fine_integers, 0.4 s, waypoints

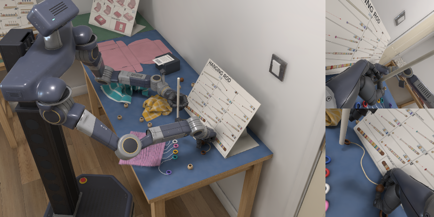R 641 8 780, 0 0 -100, 53 85 0, 9, tips 18 29 107, 18 63 108, 6 44 68, -10 40 61, -21 39 55. L 521 106 919, 4 -100 -3, -100 -4 8, 0, tips 16 -35 106, 19 -54 108, 6 -45 63, -10 -43 56, -22 -42 51. Base. Camera 560 -1169 1953, -7 77 -63, 100 7 -2
64131,833,77961,-8593,-30202,18,897,1753,2911,10684,1771,6264,10801,614,4352,6808,-953,4048,6099,-2098,3929,5483,52131,10638,91911,12952,-11528,11622,0,1636,-3508,10597,1872,-5418,10832,648,-4488,6298,-1001,-4317,5565,-2193,-4153,5089,0,0,0

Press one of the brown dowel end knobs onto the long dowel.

63575,193,80961,-8767,-30106,39,0,1756,3256,10534,1871,5661,10596,614,4454,6522,-1050,4146,5800,-2075,3961,5336,52125,10690,91996,12954,-11525,11619,76,1786,-4710,10088,2271,-3923,9638,644,-4503,6358,-1016,-4297,5563,-2148,-4136,5105,15,-3,-3
